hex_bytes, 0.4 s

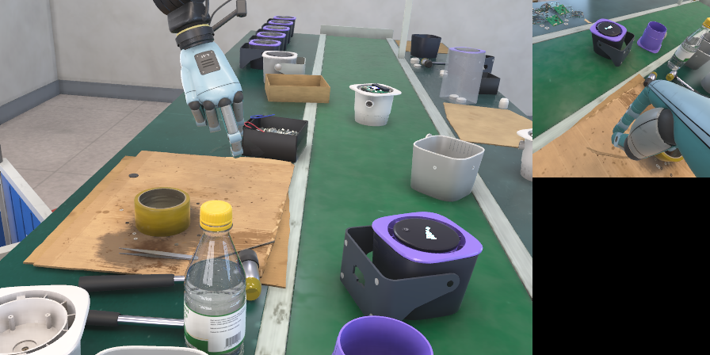R -43 307 912, 19 93 31, 34 24 -91, 14, tips 18 50 146, 20 61 149, 5 104 149, -12 51 67, -26 50 61. Camera 448, 2 40 92, 100 -5 0

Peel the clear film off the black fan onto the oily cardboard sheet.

75968B9847B08127E4FF0800800800800800800800800800800800800800800800
